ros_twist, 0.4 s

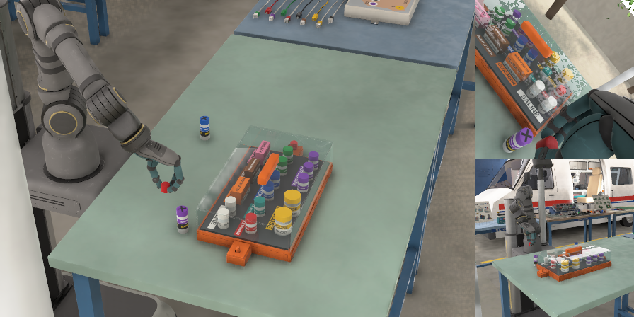R 405 -181 126, -1 1 -100, 99 16 -1, 10, tips 13 25 104, 18 47 105, 3 48 105. Camera 1003 -1361 1120, -29 76 -58, 94 34 -1

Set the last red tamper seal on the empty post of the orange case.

twist: {linear: {x: 0.228, y: -0.049, z: -0.009}, angular: {x: -0.03, y: 0.00, z: -0.45}}
gripper: {position: 0.000}
thumb: {thumb_x: 0.000, thumb_y: 0.000, thumb_z: 0.000}
index: {index_x: 0.000, index_y: 0.000, index_z: 0.000}
middle: {middle_x: 0.000, middle_y: 0.000, middle_z: 0.000}
